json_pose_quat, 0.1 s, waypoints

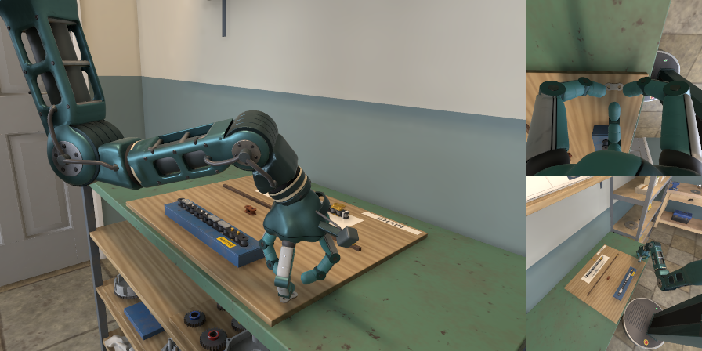R 344 -303 39, 0 1 -100, -89 46 0, 28, tips 0 -22 136, 20 11 136, -19 11 136. Base. Camera -4 -648 368, 60 74 -30, 78 -62 3
{"arm": {"position": [0.344, -0.303, 0.039], "rotation": [0.002, -0.520, 0.854, 0.002], "gripper": 0.028, "thumb": [0.000, -0.022, 0.136], "index": [0.020, 0.011, 0.136], "middle": [-0.019, 0.011, 0.136]}, "base": [0.000, 0.000, 0.000]}

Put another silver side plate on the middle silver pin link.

{"arm": {"position": [0.344, -0.301, 0.020], "rotation": [0.002, -0.523, 0.852, 0.000]}}
